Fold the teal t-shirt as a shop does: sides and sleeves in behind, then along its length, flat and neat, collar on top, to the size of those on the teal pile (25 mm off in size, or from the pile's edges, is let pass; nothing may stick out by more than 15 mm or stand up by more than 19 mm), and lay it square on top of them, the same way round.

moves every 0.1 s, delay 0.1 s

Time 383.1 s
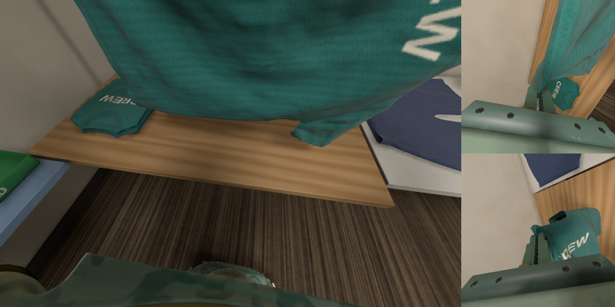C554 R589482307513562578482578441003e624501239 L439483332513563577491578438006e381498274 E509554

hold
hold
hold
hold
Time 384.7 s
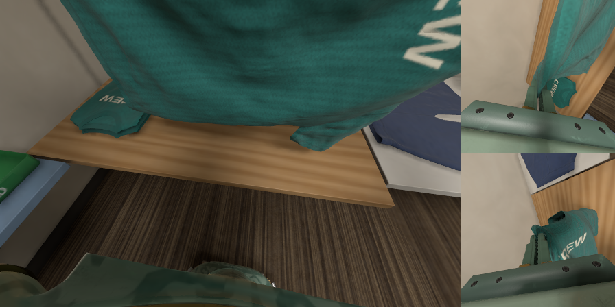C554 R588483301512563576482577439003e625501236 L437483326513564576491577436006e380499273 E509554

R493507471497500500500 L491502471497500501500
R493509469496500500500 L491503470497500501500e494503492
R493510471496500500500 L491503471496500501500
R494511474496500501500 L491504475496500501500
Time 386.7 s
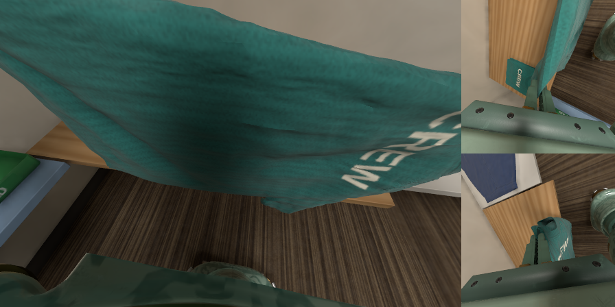C554 R582524277507590543478543413003e632514229 L429510301508588546486547413006e371508265 E509554

R500533498493500501500 L500529498493500501500
R501529498494500501500 L500526498494500501500
R500525498495500501500 L500523498495500501500
R500521498495500501500 L499519498496500501500
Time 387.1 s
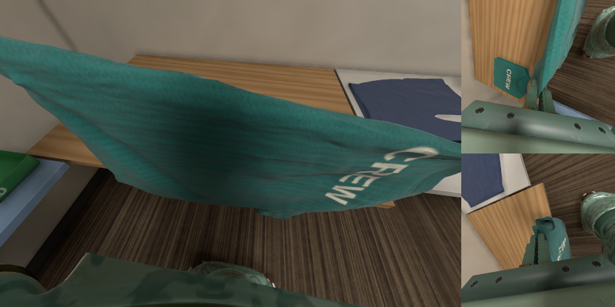C554 R582538276505594534477534409003e634520228 L429523300506593537485538409006e369514266 E509554

R500516499 L499514499497500500500
R500511499498500500500 L500510499498500500500
R500506499 L500505499
hold
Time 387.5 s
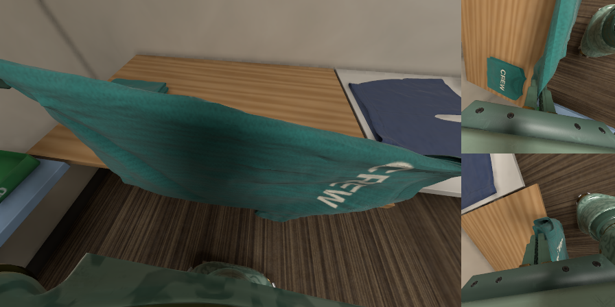C554 R581544276504595530477530407003e634524227 L429529300506594534485535407006e368517266 E509554

hold
hold
hold
hold
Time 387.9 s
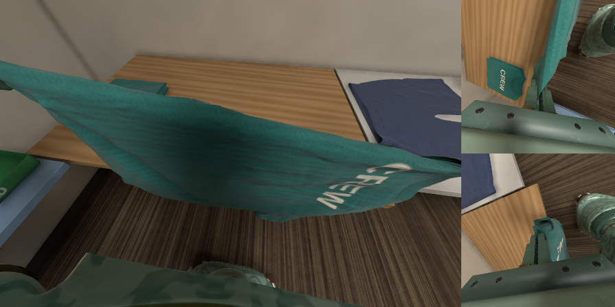C554 R582545276504595530477530407003e634524227 L429529300506594534485535407006e368518266 E509554

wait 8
R501499502 L500500503
R501499506 L501500508
R502500510501500499500 L502499513501500500500
R503500513502500499500e499497502 L502499516502500500500
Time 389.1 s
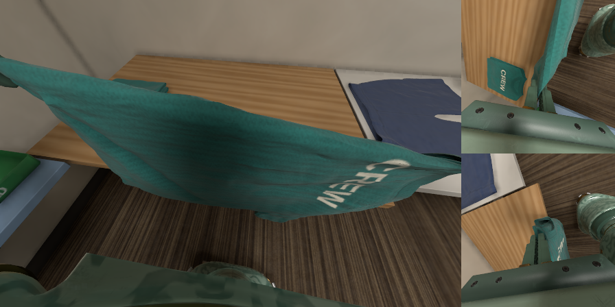C554 R582544278505595530477530407003e634524228 L429529302505594534485534407006e368518267 E509554

R503500516503500500500 L503500519503500499500
R503500519504500500500 L503500523504500499500
R503502522504500499500 L504500527504500499500
R504502524504500499500 L505501531504500499500
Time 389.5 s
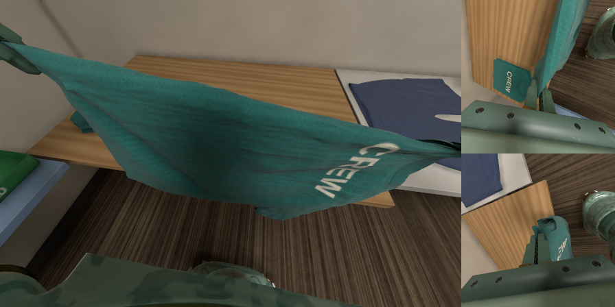C554 R583545286505594534477534409003e634523229 L431529311506592538485539409006e369517269 E509554

R504502525504500499500 L505502532504500499500
R504503526504500499500 L504503532505500500500
R504504526505500499500 L504504532505500500500
R504504525505500499500 L504504532505500499500
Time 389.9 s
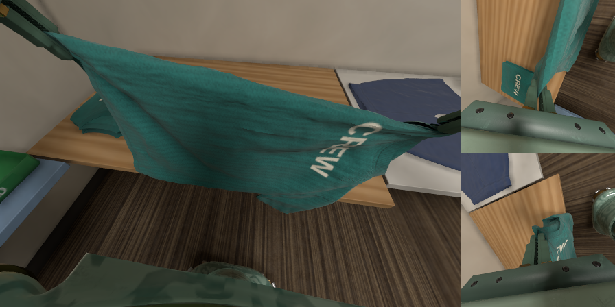C554 R585546297506592539478539411003e633523234 L433531325507590543486544411006e372517274 E509554

R504504525505500499500 L505504531505500499500
R504504525505500499500 L505504530505500499500
R504505525505500499500 L505504530505500499500
R504506524504500499500 L504505529505500499500
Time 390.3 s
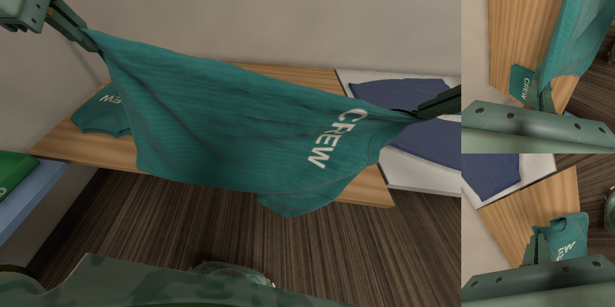C554 R587548307507589545478545413003e633525238 L435533338508587548486549414006e374518279 E509554

R503507523504500499500 L504508529505500499500
R503509523504500499500 L504511529505500499500
R504512522504500499500e498504507 L504514528505500499500
R504514522504500500500e498503506 L504516528505500499500
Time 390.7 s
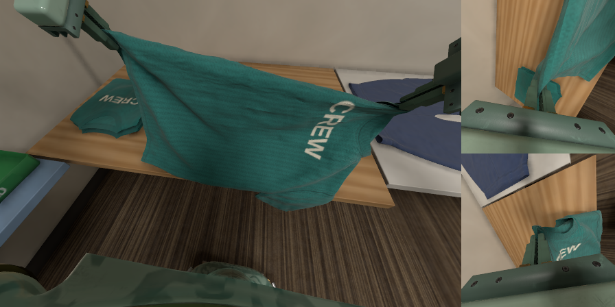C554 R588552318508587549479550416003e632527242 L437537351509584554486554417006e377520283 E509554

R503515522504500500500 L504519527505500499500
R503517521503500500500 L504522527505500499500
R503519521503500499500 L504524527505500499500
R504520521504500499500 L504525526505500499500
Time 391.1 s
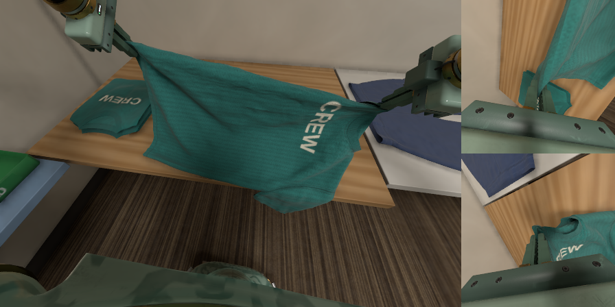C554 R590560327508585553479553418003e631529245 L439546362509580559487559421006e379524287 E509554

R503521520504500499500 L503527525505500499500
R503522520504500500500 L503528525505500499500
R503521520504500500500 L503527524505500499500
R503521519504500500500 L504526523505500499500
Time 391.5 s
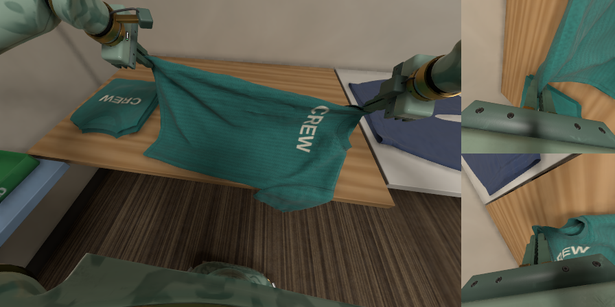C554 R591569336509582557480557421003e630533248 L441558373510577563487564425006e381530291 E509554

R503521518503500499500 L503526522504499499500
R503521518502500499500 L503526521504499499500
R503520518502500500500 L503526521504500499500
R503521517502500500500 L503527521504500499500
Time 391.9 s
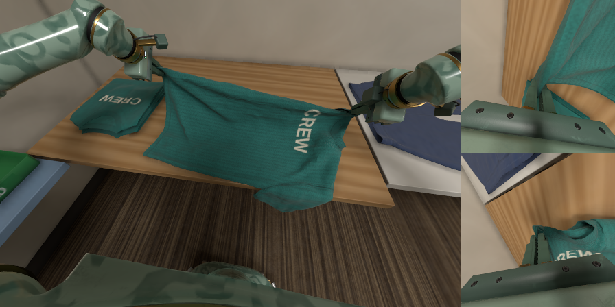C554 R593579344510580559480560422003e629538252 L442570383511573567488568428006e384536295 E509554

R503521517 L502527520505500500500
R503522517502501500500 L503528520505500500500
R502522517e494508510 L503529519504500499500e510513507
R502523516502500499500 L503529518504500499500
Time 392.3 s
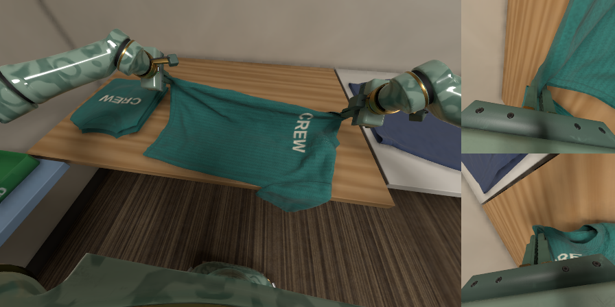C554 R594588352510579561480561424003e626543257 L444582392511569571489572432006e388543298 E509554

R503523515 L502529518504500499500
R502523514 L502529517504500499500
R502520513502500500500 L502526514
R501517511 L501523512503499500500
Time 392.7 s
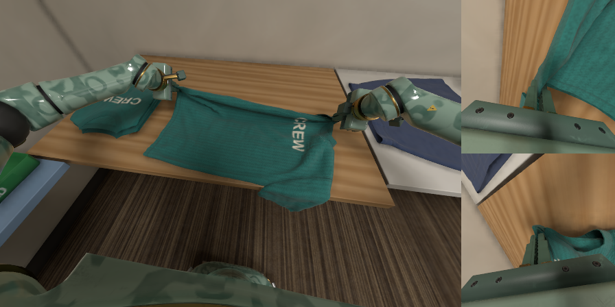C554 R595599359510578562481562424003e623547261 L445595399512566574489575435006e393549301 E509554

R501515508 L501519510503499500500
R501513507 L501517508502500499500
R501509506 L500512506502500499500
R501506504501500500500 L501508504
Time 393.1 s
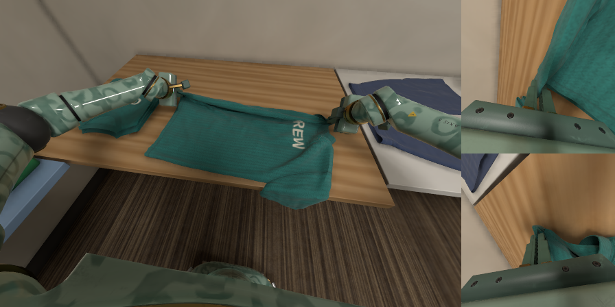C554 R596605363510577563481563425003e621551264 L445604403513564576490577437006e398555303 E509554

R501503501 L501504501
hold
hold
L499499500501500500500
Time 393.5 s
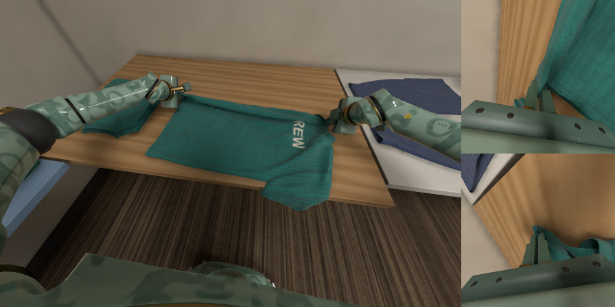C554 R596606363510577563481564426003e620552264 L446606404513563577490578438006e399556303 E509554

hold
hold
hold
hold
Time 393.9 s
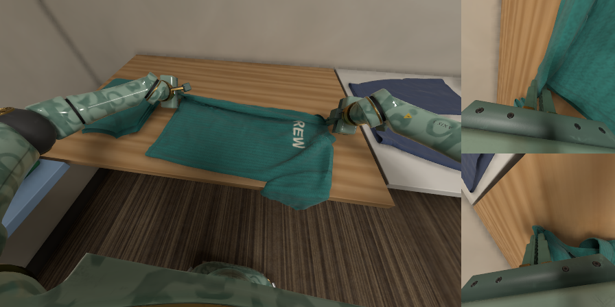C554 R596606363510577563481564426003e620552264 L446606404513562577490578438006e399557303 E509554

hold
hold
hold
L500499500500500500507
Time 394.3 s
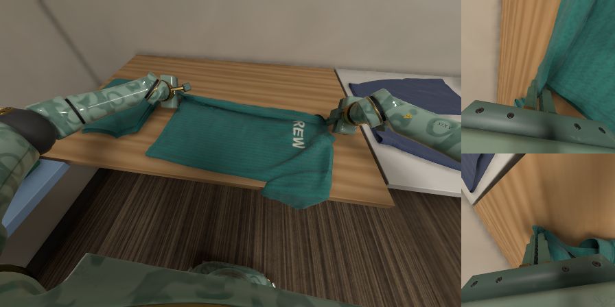C554 R596606363510577563481564426003e620552264 L446606404513562577490578438006e399557303 E509554

R500500500500500500510 L499499500500500500510
R500499500500500500506 L499499500500500500504
R500498500500500500504 L499498499500500501512
R501497500 L500497499
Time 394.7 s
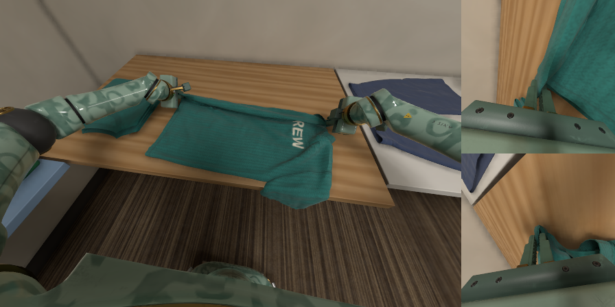C554 R596606363510577563481564426009e620552264 L445605404513563577490578438006e399556303 E509554

R501496500500501500510 L499496499500500500522
R501494499 L499495499
R500492499500500500506 L499493498499500500507
R501490498499500500500 L500491497497500500500
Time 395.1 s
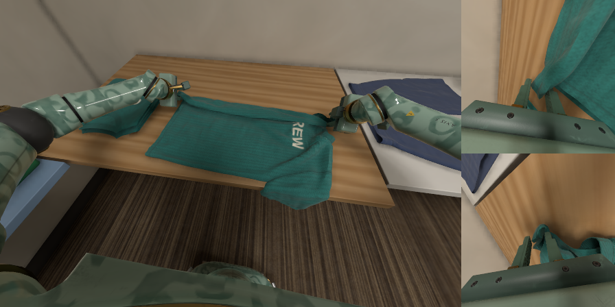C554 R596604363511577563480564426034e620552264 L445604404512563577490578438035e398556303 E509554

R501488497497500500504 L500488497496500501503
R502484496496500501500 L499484495495500501500
R502479494495500501504e502483501 L497480492493500501504
R501476493494500501500 L496477490493500501500
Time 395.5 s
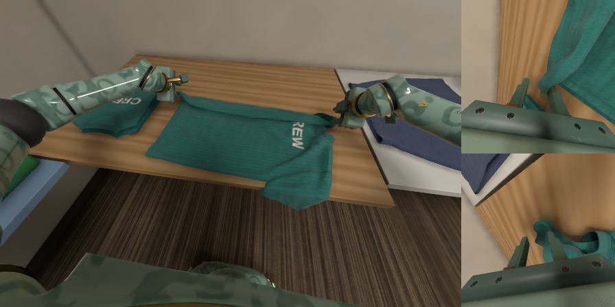C554 R597599362510580560479560423042e621549264 L445598402511568572489573433042e397552303 E509554

R501476492494500501503 L496477489493500501504
R500480492494500501500 L496481489492500501500
R499485491493499500503 L496485488492501501500
R498489489492499500500 L496489484491501502500
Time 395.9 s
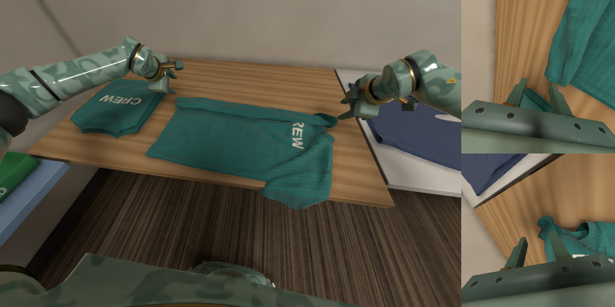C554 R597590359509585552478553418048e621542265 L443590398510576565488565425046e396545303 E509554

R496492486492499501500 L496492480489501502504
R494494483491499501500 L496494476488501502500
R492495481491499500505 L497494474488501503503
R491495480491498500500 L497495472488501503500
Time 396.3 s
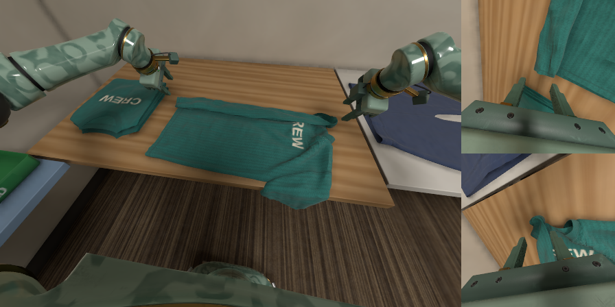C554 R595587353507591541479542412053e621538265 L441586389509585552485552416053e394540302 E509554

R491496479491499501500 L496496471488501503500
R491497479491499501500 L497497472489501502500
R491498480491499501503 L498498472489501502503
R491499482492499501500 L497500475489501502500
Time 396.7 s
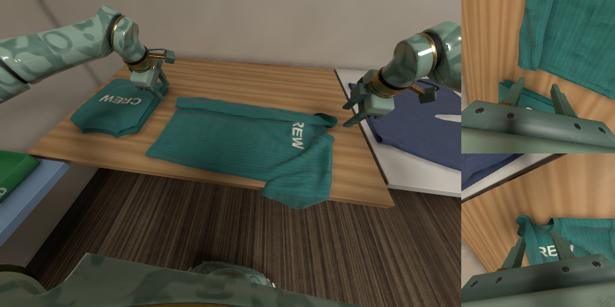C554 R591585344505595529481530406056e621535265 L440585377506593537482537409056e391535301 E509554

R492501483492499501500 L497501477489501502500
R493504483492499501500 L497504478490501502500
R493506484492499501500 L498506479490502502500
R493509484492499501500 L498510479490502502500
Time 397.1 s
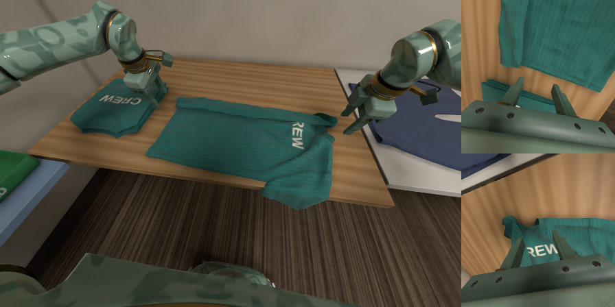C554 R588586337503598518482518403056e621534265 L438586368503597522479522405056e390533300 E509554

R493511485492499501500 L498512480491501502500
R493513486493499501500 L498513482491501501500
R494513487493499501500 L499512484492501501500
R495512489494499501500 L499512486493501501500
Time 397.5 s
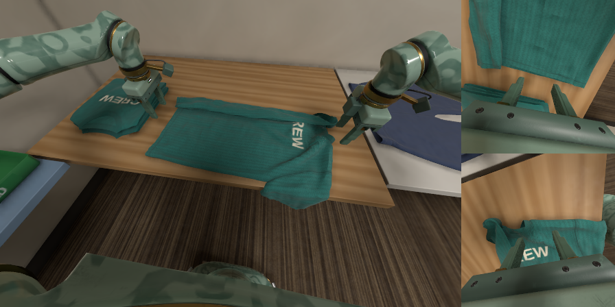C554 R584592331501600507483507402056e621535266 L437591360502600509477509403056e390533299 E509554

R496511491495499501500 L499511488494501501500
R497508493 L499508492496500501500
R498505495498500500500 L500505494497500501500
R499503497
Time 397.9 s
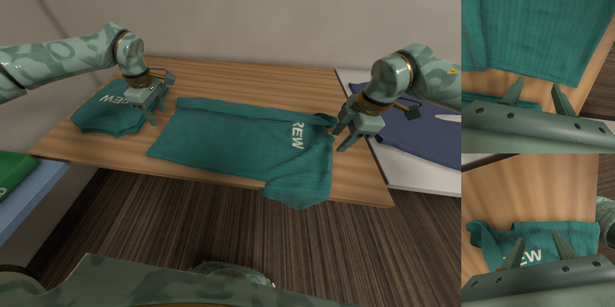C554 R583596328500600501484501401056e620536266 L437596355500600501476501403056e390535300 E509554

R500501499499500500500
L499500500
hold
hold
hold
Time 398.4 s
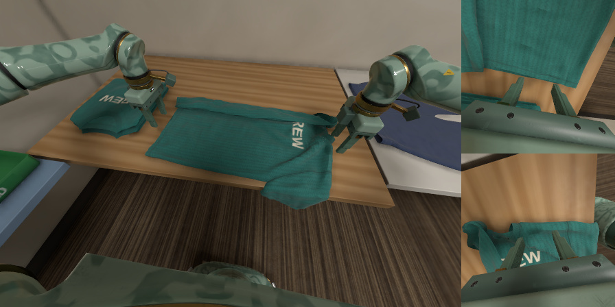C554 R583596328500600500484500401056e620537266 L437596355500600500476500403056e390535300 E509554

R500502499 L500502499
R499506499500499500500 L501506499
R499511500500498500500 L501512500
R499514500500498500500 L501516500
R499517500500497500500 L500517500
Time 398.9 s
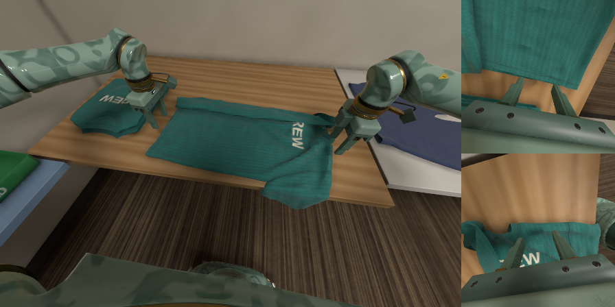C554 R583599328500600500485500401056e620538267 L437599355500600500476500403056e390536300 E509554

R499518500501497500500 L500518500
R499517500501498500500 L501518500
R499515500500498500500 L501516499
R499512500500498500500 L500512499
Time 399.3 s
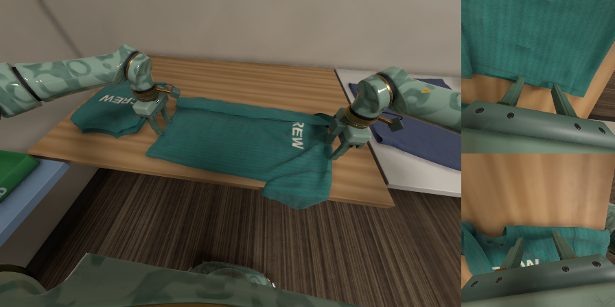C554 R582607328500600500489500401056e620542267 L438607355500600500476500403056e391540301 E509554

R499508499 L500509500
R500504499
hold
L500499499
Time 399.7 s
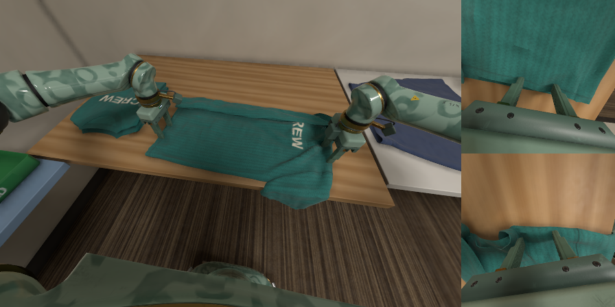C554 R582611328500600500491500400056e619544267 L438611355500600500476500403056e392542301 E509554

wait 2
R500500500 L500500499
R500501500 L500502499
R500503499 L500503500
R500503499 L500503500
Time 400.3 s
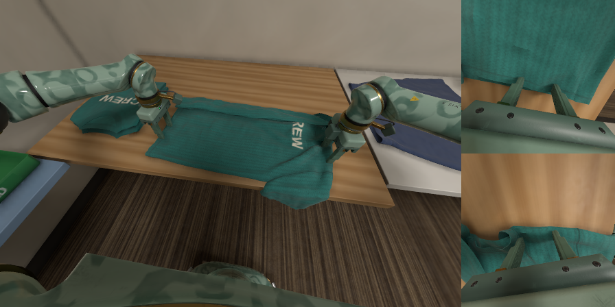C554 R582611328500600500491500400056e619544267 L438612355500600500476500403056e392542301 E509554

R500503499 L500503500
R500503500 L500503499
R500503500500499501494 L500503499500500499494
L500503500
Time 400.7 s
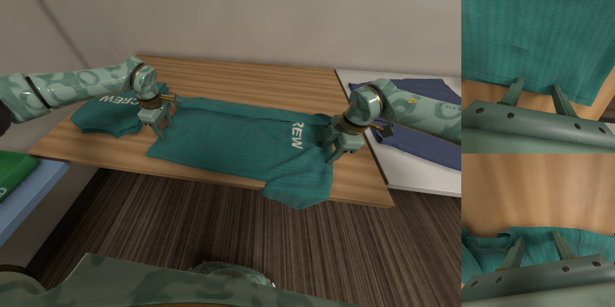C554 R582612328500600500491500400056e619545268 L438613355500600500476500403056e392543301 E509554

R500503499500500500500 L500503500
hold
R500503500500500500494 L500503500500500500494
hold
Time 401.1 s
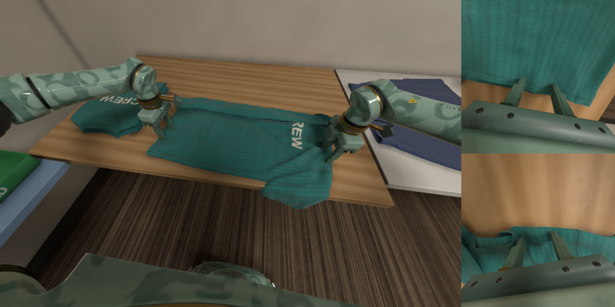C554 R582612328500600501491501400050e619545268 L438613355501600500476500403050e392543301 E509554

R500503500
hold
R500503500499500500494 L500503500500500500494
hold
R500503500500500500497 L500503500500500500497
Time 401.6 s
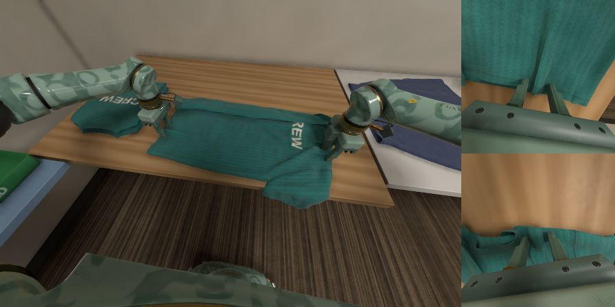C554 R582612328500600500491500400039e619545268 L438613355500600500476500403038e392543301 E509554

hold
R500503499500500500496 L500503500500500500496
hold
hold
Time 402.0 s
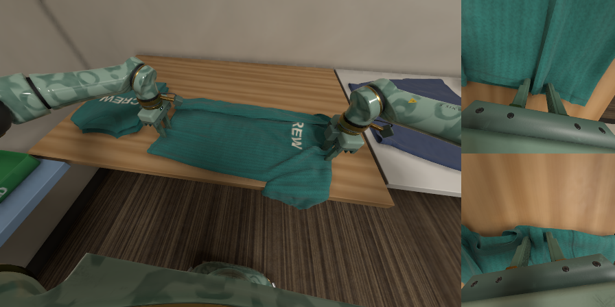C554 R582612328500600500491500400032e619545268 L438613355500600500476500403032e392543301 E509554

hold
R500503500500500500493 L500503500500500500493
hold
R500503500499500500497
hold
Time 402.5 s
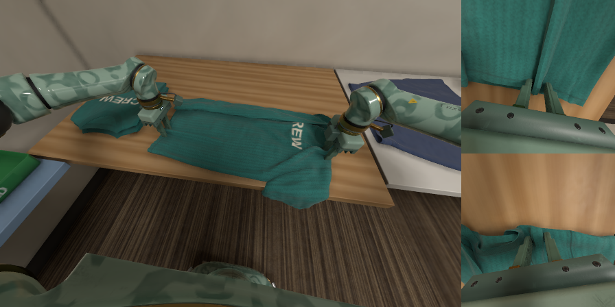C554 R582612328500600501491501400026e619545268 L438613355500600500476500403025e392543301 E509554

hold
L500503500500500500497
L500503500500500500490
hold
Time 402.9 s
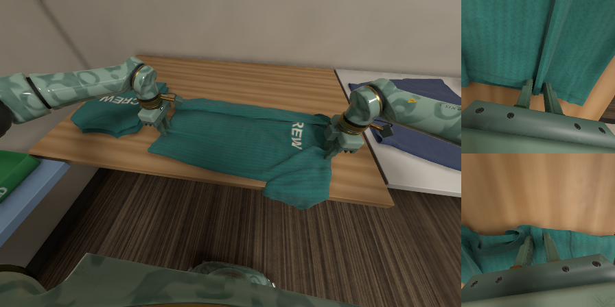C554 R582612328500600500491500400023e619545268 L438613355500600500476500403023e392543301 E509554

R500503500500500500495
hold
hold
hold
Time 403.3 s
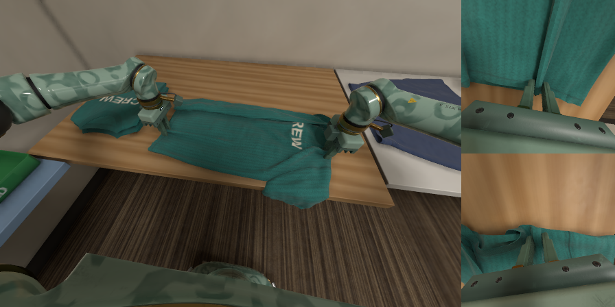C554 R582612328500600500491500400018e619545268 L438613355500600501476501403016e392543301 E509554

R500503499500500500492 L499503499499500500494
hold
L500503500500500500500
L500503500
